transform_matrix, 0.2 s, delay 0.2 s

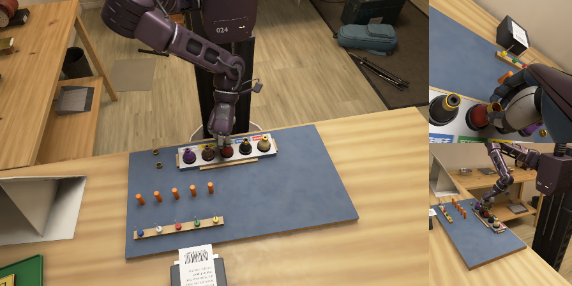R 463 -79 102, 2 -1 -100, 92 -39 2, 10, tips 12 27 105, 21 50 106, 5 50 105, -8 35 48, -18 35 43. Base. Camera 914 -144 719, -59 4 -81, 15 99 -6
matrix: 0.392 0.920 0.022 0.463 0.920 -0.392 -0.011 -0.079 -0.001 0.025 -1.000 0.102; gripper: 0.010; thumb: 0.012 0.027 0.105; index: 0.021 0.050 0.106; middle: 0.005 0.050 0.105; ring: -0.008 0.035 0.048; little: -0.018 0.035 0.043
base: 0.000 0.000 0.000

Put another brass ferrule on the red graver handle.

matrix: 0.392 0.920 0.022 0.463 0.920 -0.392 -0.011 -0.079 -0.001 0.025 -1.000 0.096; gripper: 0.000; thumb: 0.014 0.039 0.101; index: 0.019 0.043 0.103; middle: 0.005 0.046 0.103; ring: -0.008 0.036 0.047
